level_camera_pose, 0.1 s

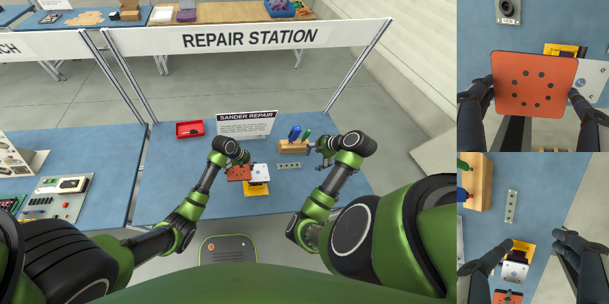R 398 664 367, 0 100 0, 42 0 -91, 62, tips 0 -40 146, 12 38 146, -12 39 146. L 52 742 358, -1 100 0, 100 1 7, 115, tips 0 65 147, 12 -67 148, -12 -67 147. Base. Head -4 58. Camera 944, 0 85 53, 100 0 0
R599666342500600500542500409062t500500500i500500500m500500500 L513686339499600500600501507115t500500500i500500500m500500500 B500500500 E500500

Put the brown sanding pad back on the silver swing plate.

R600666342500600500542500409062 L524686340499600499600501507100t500447497i500545501m500545501
